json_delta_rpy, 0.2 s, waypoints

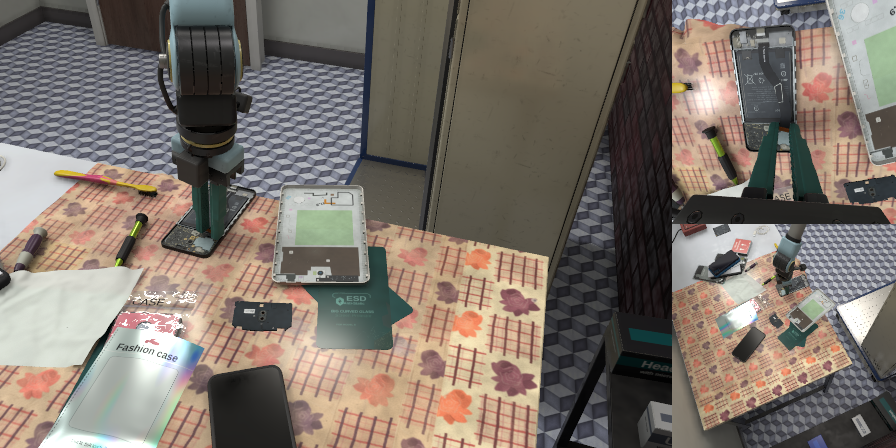R 750 -212 23, -1 -11 -99, 17 98 -11, 13. Camera 1304 131 551, -74 -22 -64, -30 95 2

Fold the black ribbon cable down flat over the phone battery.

{"arm": {"position": {"x": 0.1, "y": 0.4, "z": -0.9}, "rotation": {"roll": 0.0, "pitch": -0.1, "yaw": 0.0}, "grip": 0.35}}
